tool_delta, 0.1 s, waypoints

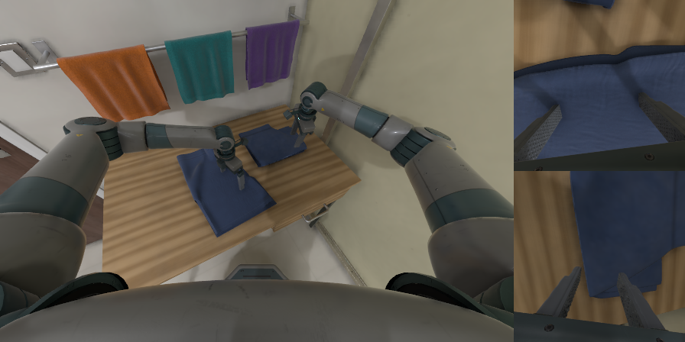R 183 583 601, -4 98 20, -19 -21 96, 60. L -118 684 441, 0 100 0, 70 0 -72, 128. Base. Head 0 54. Camera 1483, 0 82 58, 100 0 0

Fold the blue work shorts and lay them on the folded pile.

R506498500 L496499493 B500500500 E501495
